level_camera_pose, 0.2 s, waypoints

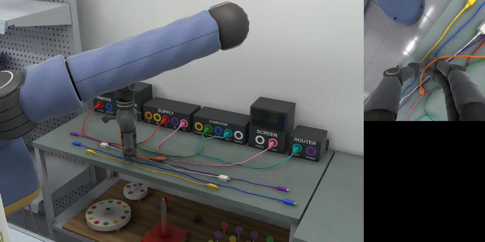R -197 783 1414, 1 100 1, -11 -1 99, 0, tips 0 -10 176, 15 12 179, -15 10 178. Base. Camera 824, -1 42 91, 100 2 0
R451696603501600501489499599000t500500500i500500500m500500500 B500500500

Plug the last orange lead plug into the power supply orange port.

Ri500498499
